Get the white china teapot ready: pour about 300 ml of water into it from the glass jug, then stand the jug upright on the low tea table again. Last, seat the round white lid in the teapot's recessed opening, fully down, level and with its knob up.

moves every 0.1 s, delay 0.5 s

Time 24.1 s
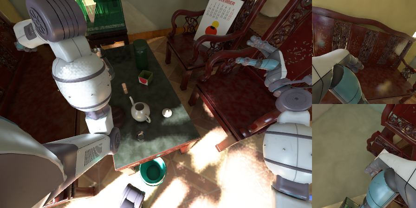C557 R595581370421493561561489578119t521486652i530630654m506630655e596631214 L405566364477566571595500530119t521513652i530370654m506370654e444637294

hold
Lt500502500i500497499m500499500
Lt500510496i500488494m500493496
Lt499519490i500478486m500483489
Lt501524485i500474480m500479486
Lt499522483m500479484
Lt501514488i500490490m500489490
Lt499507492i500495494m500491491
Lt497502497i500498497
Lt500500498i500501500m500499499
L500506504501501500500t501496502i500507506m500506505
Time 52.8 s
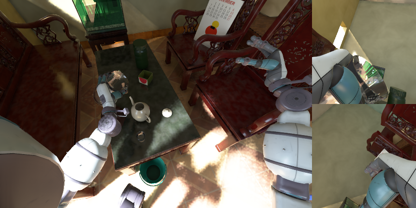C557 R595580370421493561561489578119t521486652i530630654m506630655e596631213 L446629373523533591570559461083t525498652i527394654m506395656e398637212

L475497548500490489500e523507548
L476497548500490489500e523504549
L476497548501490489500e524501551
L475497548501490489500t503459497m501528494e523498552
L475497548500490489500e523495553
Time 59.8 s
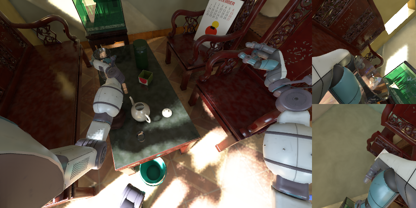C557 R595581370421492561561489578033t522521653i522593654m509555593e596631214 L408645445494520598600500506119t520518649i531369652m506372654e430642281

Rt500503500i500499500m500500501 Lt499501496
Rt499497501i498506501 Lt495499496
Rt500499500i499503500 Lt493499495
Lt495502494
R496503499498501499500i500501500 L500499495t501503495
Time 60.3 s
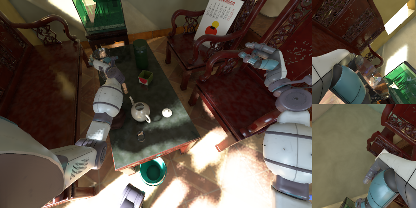C557 R595581370421493561561489578025t522526653i522589654m509554592e596631214 L408645445494520598600500506119t521531641i530358647m505358648e430642281

R490508496496502497500 L500496485t501507495
R482513493493503495500 L501493474t508510496
R474518491489505493500 L502490466t507507500e490508468
R470522490487506492500 L503487460t510506502e475506465
R467524490486507491500 L503483456t506502502e474505462
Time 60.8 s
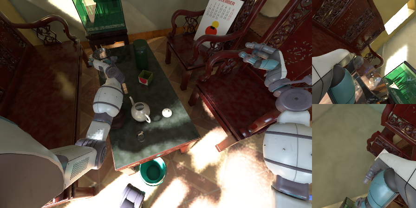C557 R595581370421493561561489578026t521526653i522590655m509554593e596631214 L408645445494520598600500506119t514525642i530359646m505358648e430642281

R466525490486507491500 L503478455t500498502e483504460
R467524489486507491500 L503471456t502498501e487503463
R467525489485507490500 L503464461e482500471
R466525490485507490500 L502457468e483498482
R465525491485507490500e477507504 L496454474e488498489
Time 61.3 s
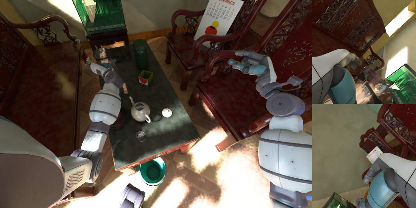C557 R584589367426510566566495575027t521526653i522591655m509554593e594634207 L408641430494521598600500506119t517527643i530359646m505358648e424645268

R465526491485507490500e489503504 L487455476500498500500e491498492
R465526491484506490500e499499507 L476463476501495500500e490498492
R464525491484506491500e504497511 L465473475501493500500
R465526491484506490500e511494515 L457483474500492500500
R465526491485506490500e505495519 L454487475500491500500
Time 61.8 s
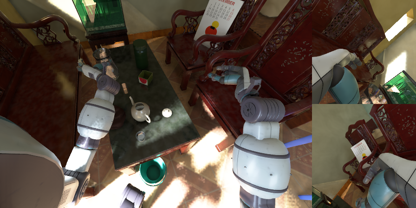C557 R567604361439539569575501566027t521526653i522591655m509554593e574642207 L410624409494521598600500506119t521525645i530359646m505358648e416646252

R465527491485506490500e504494524 L455490476500491501500
R463527492484506491500e507491531 L458492478500491501500
R464529493484506491500e503490534 L465493481501492500500
R465532493484506491500e487495531 L474494486501494500500
R468535494485506491500e475500524 L483497491500496500500
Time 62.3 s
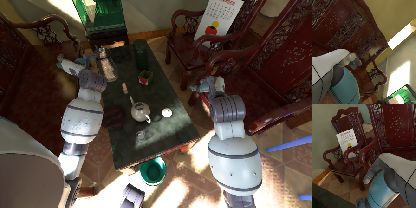C557 R550619355456566561584505555027t521526653i522591655m509554593e572642210 L395607395486521597599499515119t521525645i530359646m506358648e410645246

R471537496487505492500e473502517
R477540498490503494500e478503510 L498500500
R484542500492502496500e484503503
R490541502495501498500e489503498 L500500500
R494538503e493503494
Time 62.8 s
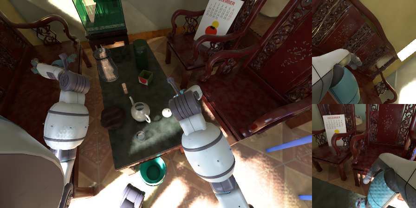C557 R532634350476586546590503542027t521526653i522591655m509554593e571639224 L374602384473520594596500528119t521525645i530359646m506358648e405643240

R497534503e496503493
R498528503500500500500e498502495
R499519502
hold
R500501500
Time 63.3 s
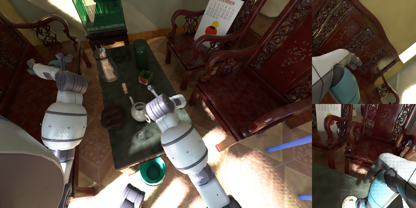C557 R522653348487594533593500536027t521526653i522591655m509554593e561641228 L372602383471520594595500530119t522525645i530359646m506358648e405643239

hold
hold
R499507502t500503500i500496500
R498514504m500500499
R497520506t501514497i502486497m500500497
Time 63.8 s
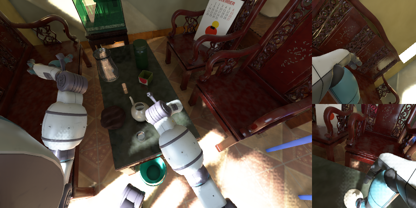C557 R521668349488594532593500536027t521526653i522591655m509554593e560642225 L372602383471520594595500530119t521525645i530359646m506358648e405643239

R497521507t500501500i500498500m500500499
R497519507t500504499i501495499e497500503
R498515506t501511498i502488498m500500498e499499503
R499512504t500497501i500502501m500500501e499499502
R499510503t500505499i500496499m500500499
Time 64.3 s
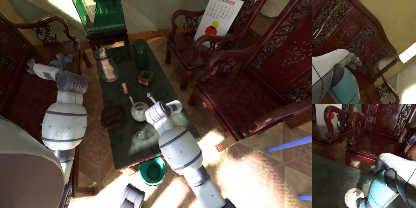C557 R520670350487594532593500536025t522527653i522589655m509554593e559642225 L372602383471520594596500530119t521525645i530359646m506358648e405643239

Rt499492502i498510502m500500502
Rt499495501
R499500500i499507501m500500502
hold
Ri500501500
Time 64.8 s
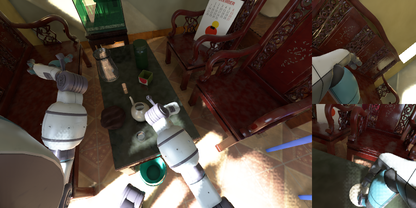C557 R519680353488594532593500536007t522538651i524576653m509554591e557642226 L372602383471520594595500530119t521525645i530359646m506358648e405643239

hold
Rt500505500i500497500
Ri500495500
Rt500505500
Rt500504500i500495500
